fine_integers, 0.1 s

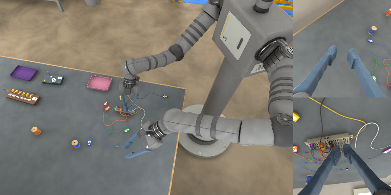R 670 43 39, 25 41 -88, -85 52 0, 7. L 732 319 186, 77 0 -64, 0 -100 0, 26. Camera 730 610 1016, -16 -52 -84, -95 31 -2
67013,4285,3882,-13183,23445,3325,659,73181,31896,18628,-28467,-1,-13282,2593

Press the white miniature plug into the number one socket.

67014,4283,3382,-13192,23452,3319,654,73188,31911,18619,-28480,-24,-13269,2593
